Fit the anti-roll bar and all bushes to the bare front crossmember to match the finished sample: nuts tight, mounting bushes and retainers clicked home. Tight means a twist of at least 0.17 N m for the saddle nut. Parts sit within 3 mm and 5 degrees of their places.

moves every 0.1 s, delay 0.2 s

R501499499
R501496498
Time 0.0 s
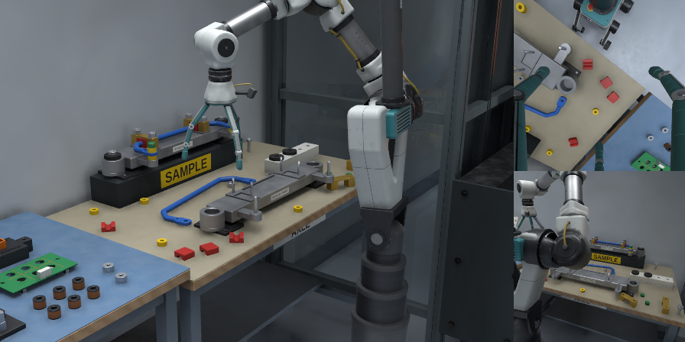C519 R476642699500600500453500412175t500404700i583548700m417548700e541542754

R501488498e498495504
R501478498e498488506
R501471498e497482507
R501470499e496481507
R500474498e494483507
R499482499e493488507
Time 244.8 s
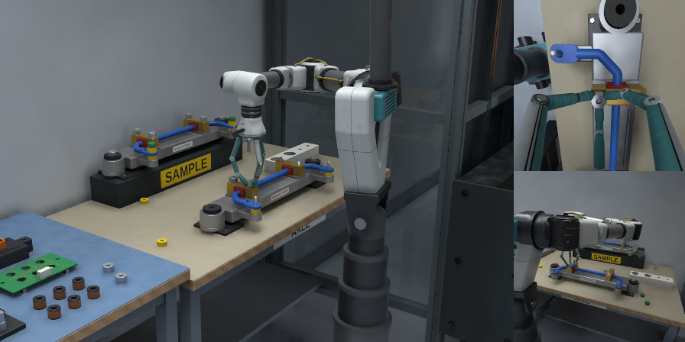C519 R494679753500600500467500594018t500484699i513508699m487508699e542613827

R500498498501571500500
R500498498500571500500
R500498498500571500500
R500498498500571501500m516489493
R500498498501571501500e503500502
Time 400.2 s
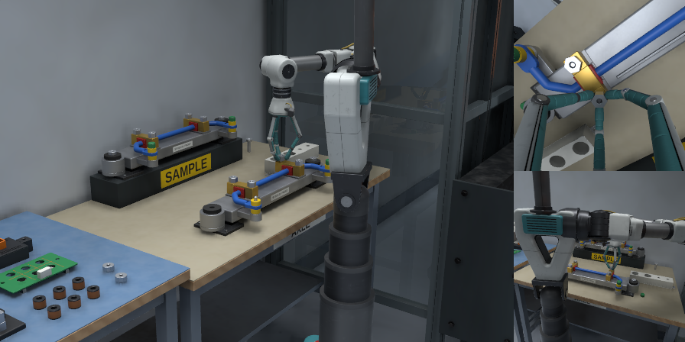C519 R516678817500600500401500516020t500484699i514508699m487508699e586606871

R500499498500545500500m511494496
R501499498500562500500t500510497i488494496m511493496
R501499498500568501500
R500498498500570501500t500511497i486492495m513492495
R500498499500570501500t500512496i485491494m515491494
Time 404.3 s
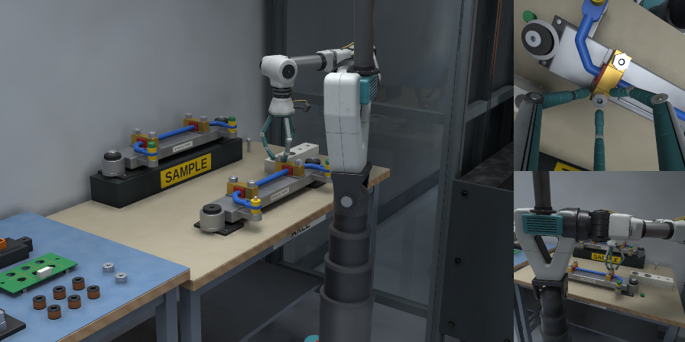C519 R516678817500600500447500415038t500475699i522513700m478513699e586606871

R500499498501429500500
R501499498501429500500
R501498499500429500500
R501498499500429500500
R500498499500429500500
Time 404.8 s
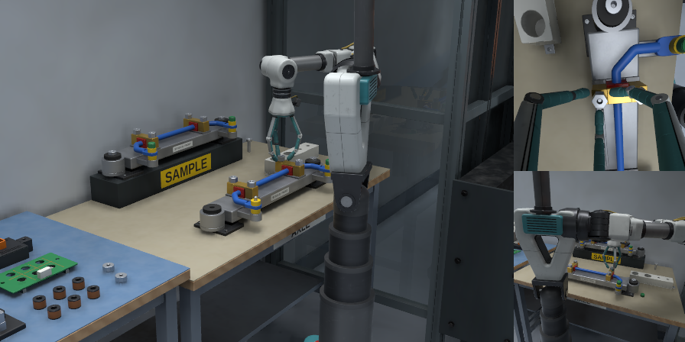C519 R516679816500600500544500410038t500475699i522513700m478513699e586606871

R500499498500429500500
R500499498501429500500
R501499498501429500500
R501499499500429500500
R501499499500430500500
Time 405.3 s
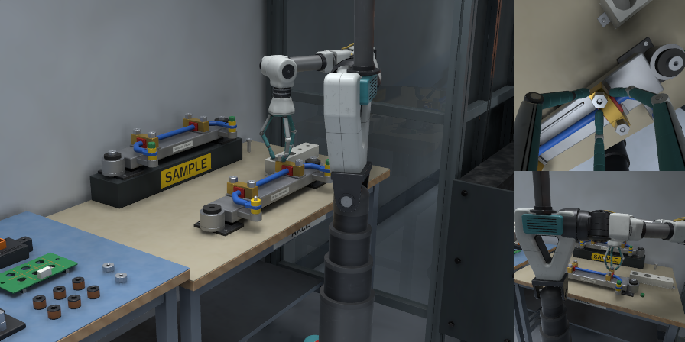C519 R516678816500600500600500491038t500475699i522513700m478513699e586606871

R500499499500430500500
R500499498500429500500
R500499498500429500500
R500499498500429500500
R501499499500429500500e506494500
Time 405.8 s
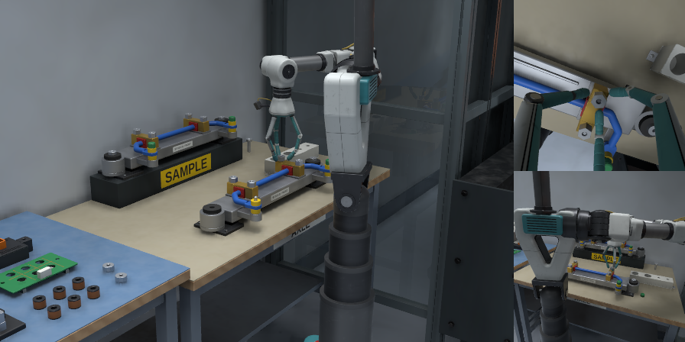C519 R516678816500600500560500580038t500475699i522513700m478513699e586607871

R501499499500429500500
R501498499500429500500
R500499498500429500500
R500499498500429500500
R500499498501429500500
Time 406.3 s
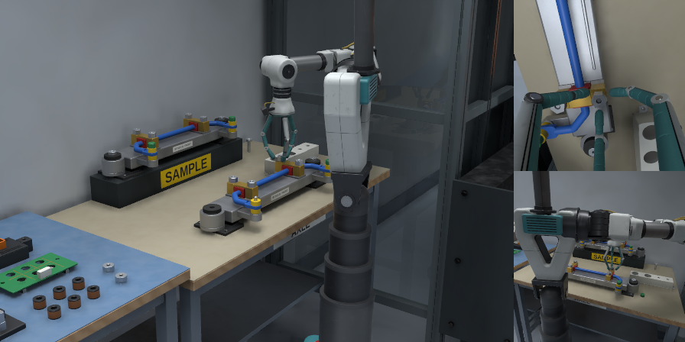C519 R516678817500600500462500593038t500475699i522513700m478513699e586606871

R500498499501433500500
R501499499500452500500
R501499499500474500500
hold
Rt500502500i497498500m502499500
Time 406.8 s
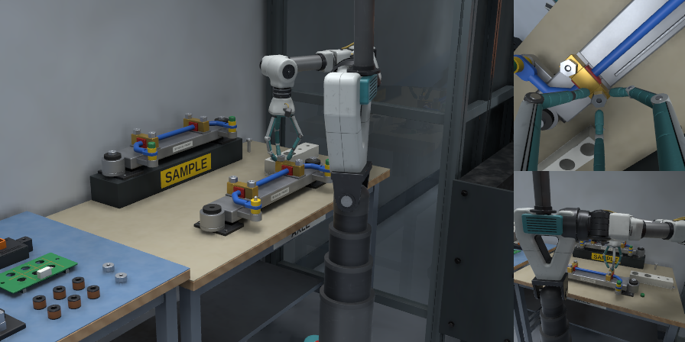C519 R516678817500600500402499522038t500475699i522513700m478513699e586606871

Rt500507500i496497500m507496500
Rt500509500i496497500m508495500
Rt500504500i496497500m504498500
Rt500503500i495498500m503498500
Ri497499499
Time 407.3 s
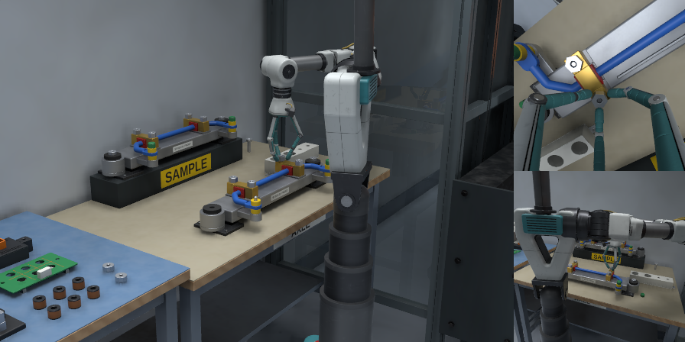C519 R516678817500600500401499514026t500481699i518510700m484509699e586606871

Rt500507498i492496497m509495497
Rt500510497i489493496m512493496
R500499498500504500500
R500498498500523500500i489493496m512494496
R500498498500545500500t500509497i489494496
R500498498500562500500m511493496
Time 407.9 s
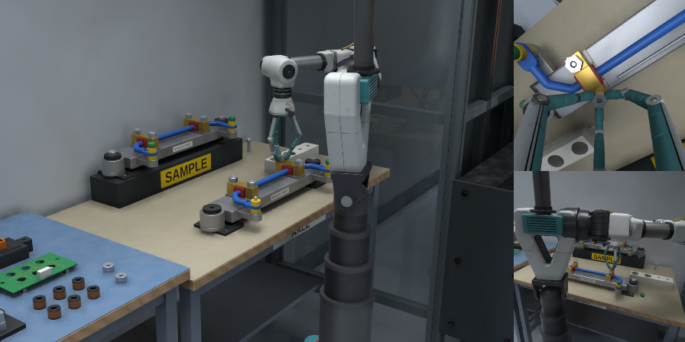C519 R516679817500600500401500515019t500484699i514508699m487507699e586606871

R500498498500568500500
R500498498500570500500
R500498498500571501500t500511497i487494496m513492495
R500498498500571501500t500512496i486493495m515491494
R500498498500571501500t500513495i484492494m516490493
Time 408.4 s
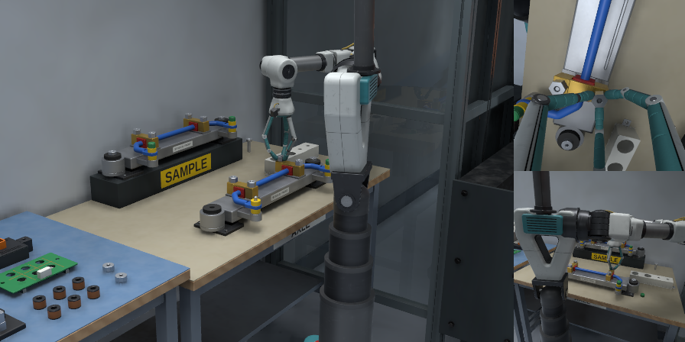C519 R516679817500600500441500581019t500484699i514508699m487508699e586606871

R500498499500571500500t500513496
R499498499500571500500
R499498499500571500500
R500498499500571500500e505495500
R500498499500571500500
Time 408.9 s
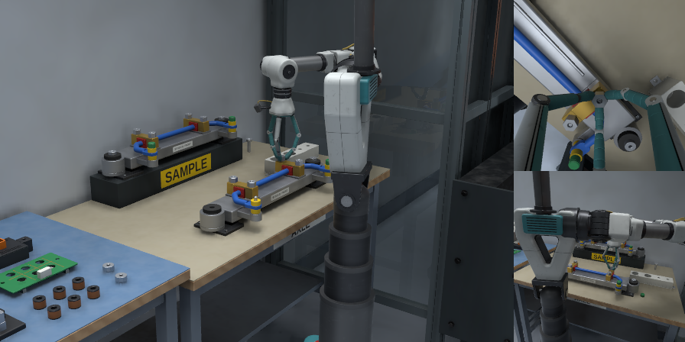C519 R516679816500600500539500592018t500485699i514508699m487507699e586607871

R500498499500571500500
R500498499500571500500
R500498499500571500500
R500498499501571500500
R501498499501571500500
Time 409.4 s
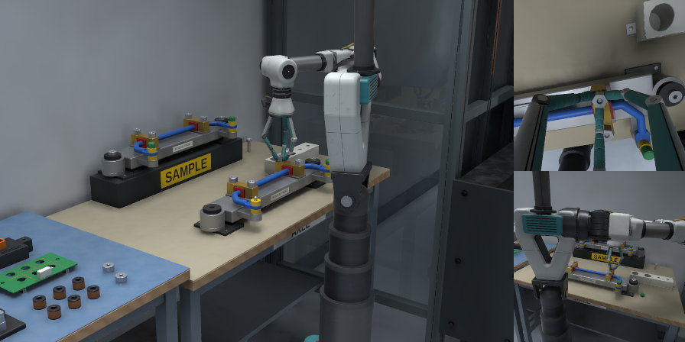C519 R516679816500600500599500515018t500485699i514508699m487508699e586606871

R501498499500571500500
R501498499500571500500
R501498499500571500500
R501498499500571500500
R501498499500571500500
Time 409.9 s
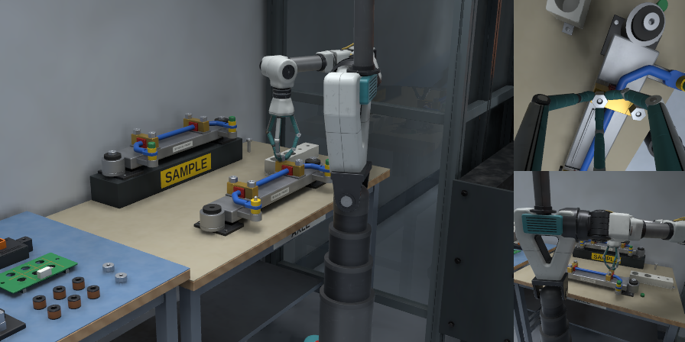C519 R516679816500600500564500423018t500485699i514509699m487508699e586606871

R501498498500571500500
R501498498500571500500
R500498498500567500500t500509497i489493496m513492495
R501498498500548500500t500503499i496498499m504497499e504495500
R501498498500526500500t500499500i500501500m499500500
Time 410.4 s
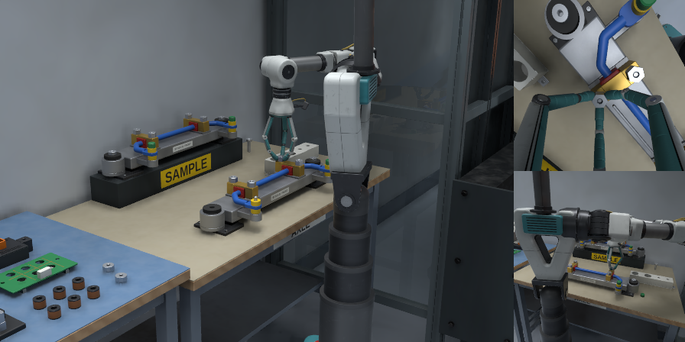C519 R516679817500600500467500406018t500485699i514508699m487508699e586607871

Rt500499500i501501500m499501500
Rt500499500i501501500m498501500
Rt500498500i502501500m498501500
Rt500494500i505503500m495503500
Rt500493500i505503500m494503500
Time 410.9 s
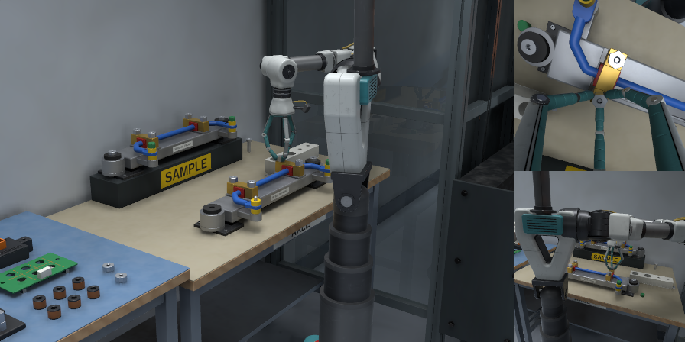C519 R516679816500600500431500428023t500483699i516509699m485509699e586606871

hold
Ri502501500
hold
Rt500499500
hold
hold
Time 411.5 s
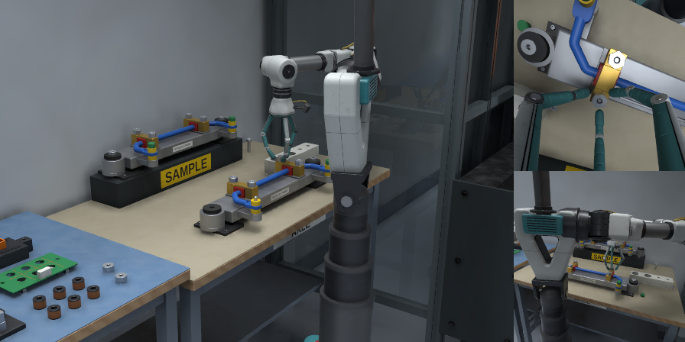C519 R516679816500600500431500427037t500475699i522513699m479513700e586606871

R500498499500478500500
R500498499500455500500
R500498499500437500500
R500499498501431500500
R501499498501430500500
R501499498501429500500
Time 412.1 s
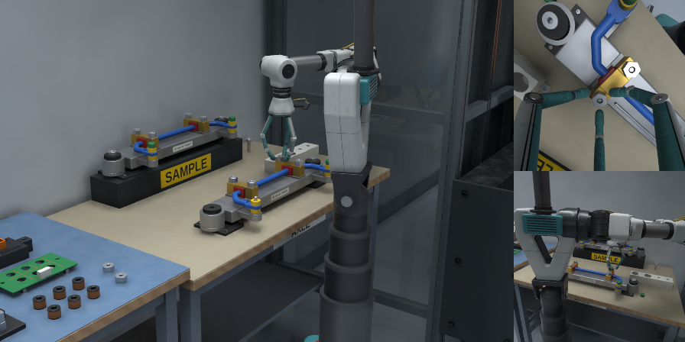C519 R516678817500600500473500404037t500475699i522513699m479513700e586606871

R501499499500430500500
R500499499500430500500
R500499499500430500500
R500499498500429500500
R501499498500429500500
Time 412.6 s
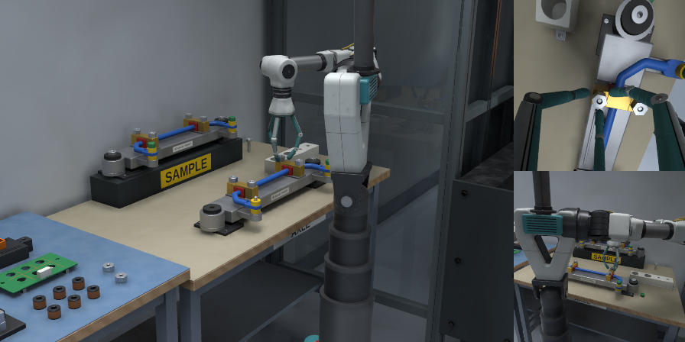C519 R516678817500600500568500427037t500475699i522513699m479513700e586606871

R501499498500429500500
R501499498501430500500
R500499499501430500500
R500499498500430500500e504494500
R500498499500429500500
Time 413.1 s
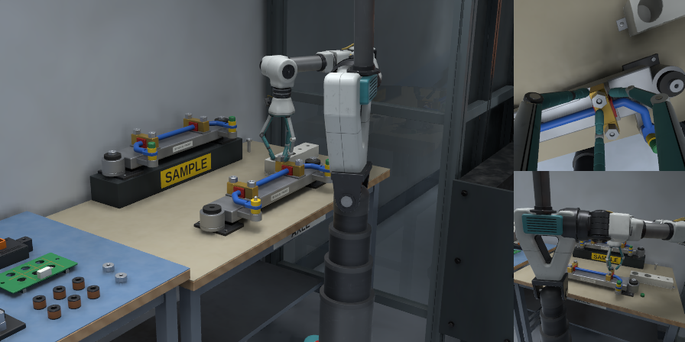C519 R516678816500600500598500520037t500475699i522513699m479513700e586607871

R501498499500429500500
R501499498500429500500
R501499498500430500500
R500499498500430500500
R500499499500430500500
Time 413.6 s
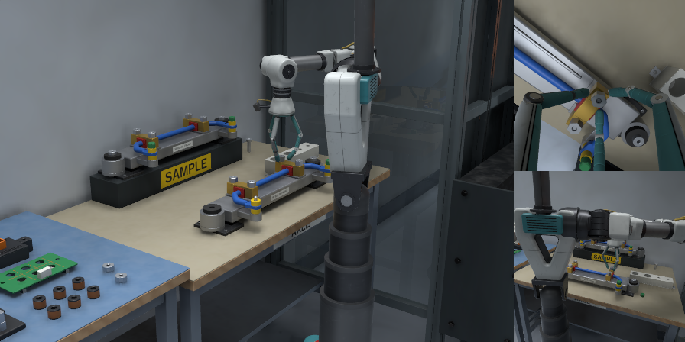C519 R516678817500600500534500594037t500475699i522513699m479513700e586606871

R500499499500429500500
R500499499500429500500
R500499498500429500500
R501498498500430500500
R501498498501433500500
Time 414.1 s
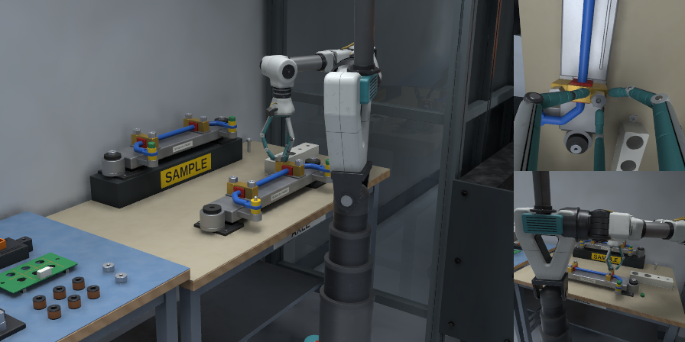C519 R516678817500600500438500578037t500475699i522513699m479513700e586606871

R501499498501452500500
hold
R500499499
R500499499500498500500t500502500i498499500m502498500
Rt500507500i496498500m504497500
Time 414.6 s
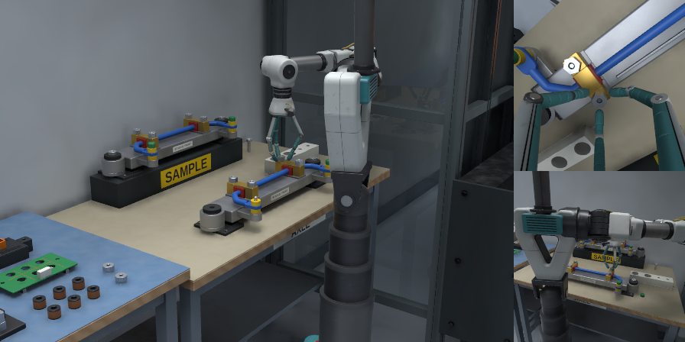C519 R516678816499600500402499518037t500475699i522513699m479513700e586606871

Rt500510500
Rt500504500i496498500m504498500
Rt500504500i496497500m504498500
Rt500499500i496497500m504498500
Rt500504499i495497498m505497498
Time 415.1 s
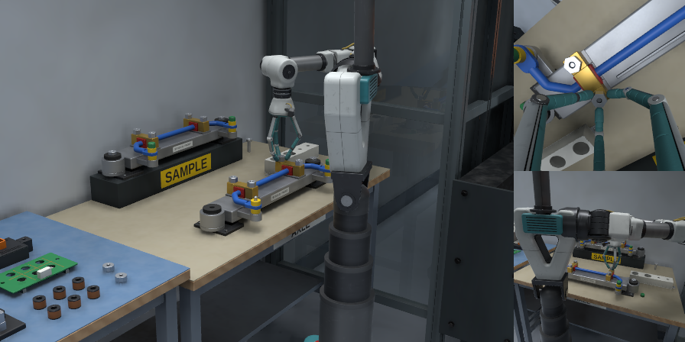C519 R516679817499600500401499517025t500482699i517510699m483509699e586606871

Rt500515495i483490493m517490493
R500498498500504500500t500522492i475485488m525486488
R500498498500523500500t500522492i474485488m526485488
R500498498500544500500t500521492i474485488m526485488
R500498498500560500500t500521492
R500498498500567500500
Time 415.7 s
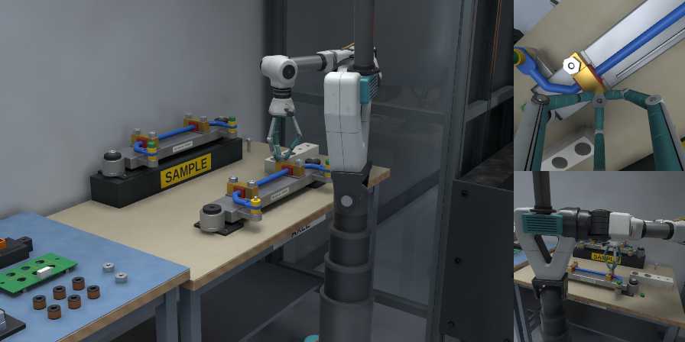C519 R516679817500600500403500523018t500485698i514508698m487508698e586606871

R500498498500569500500t500524490i470483485m529483485
R500498499500569500500t500527488i466481482m533480482
R500498499500569501500t500529487i464479480m536479480
R500497499500569501500t500531486i462478478m538477478
R500497499500570501500t500533485i459476476m541476476
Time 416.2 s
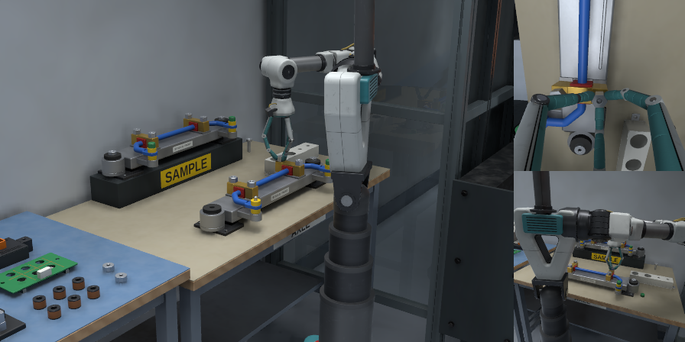C519 R516679816500600500460500591017t500485698i513508698m487508698e585607871

R500497499500570500500t500534485i458476475m542475475e504495500
R500497499500570500500
R500497499500569500500
R500497499500569500500
R500497499500569500500t500532485i459476476m541476475
